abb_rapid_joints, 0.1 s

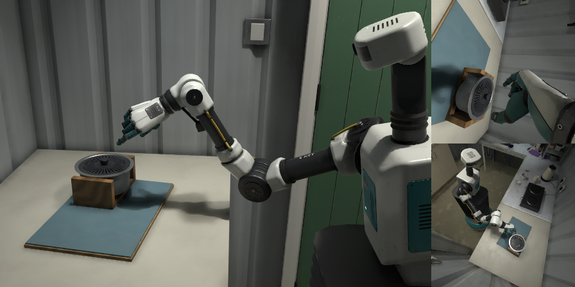R joints 61 23 99 31 -92 -62, 676 -358 209, 58 -42 -70, 59 81 0, 48, tips 15 4 124, 15 89 126, 6 44 74, -10 40 66, -21 39 59. Torso joints 189. Camera 418 806 669, 2 -93 -37, -100 -3 3
MoveAbsJ [61.3,22.6,99.0,30.9,-91.9,-61.8], vmax, fine, tool0;
g_MoveTo 47.6;
Set_thumb [15.1,3.9,124.4];
Set_index [15.3,89.4,125.8];
Set_middle [6.3,43.5,74.2];
Set_ring [-9.8,40.3,65.9];
Set_little [-21.0,39.0,59.2];
Set_torso [188.5];

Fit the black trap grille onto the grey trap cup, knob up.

Stop;
